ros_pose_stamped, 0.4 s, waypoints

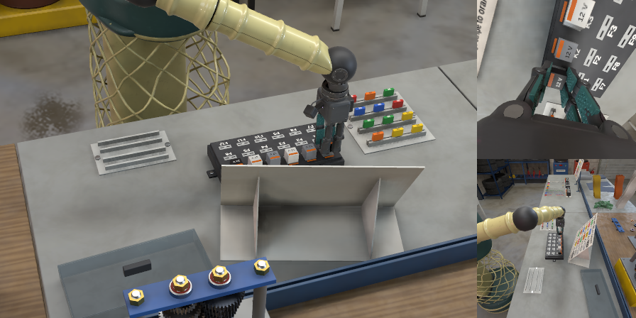R 820 12 78, -1 0 -100, -97 26 1, 27. Base. Camera 1934 -1038 1336, -62 43 -66, 56 83 2
pose: {position: {x: 0.8199, y: 0.0124, z: 0.0780}, orientation: {x: 0.608, y: -0.794, z: -0.003, w: 0.003}}
gripper: {position: 0.0273}
base: {forward: 0.0000, left: 0.0000, turn_left: 0.000}

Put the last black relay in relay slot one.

pose: {position: {x: 0.8189, y: 0.0122, z: 0.0622}, orientation: {x: 0.608, y: -0.794, z: -0.002, w: 0.002}}
gripper: {position: 0.0000}
